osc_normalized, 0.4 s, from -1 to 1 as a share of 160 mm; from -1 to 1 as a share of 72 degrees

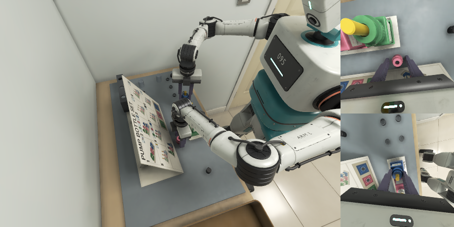R 453 -102 119, -1 0 -100, -100 9 1, 37. L 491 96 26, 0 0 -100, -26 97 -1, 58. Base. Camera 541 467 754, -1 -59 -81, -100 3 -1

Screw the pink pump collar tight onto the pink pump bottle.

[0.001, 0.000, 0.003, 0.000, 0.000, 0.000, 0.21, 0.000, 0.000, 0.000, 0.000, 0.000, 0.000, 0.53, 0.000, 0.000, 0.000]
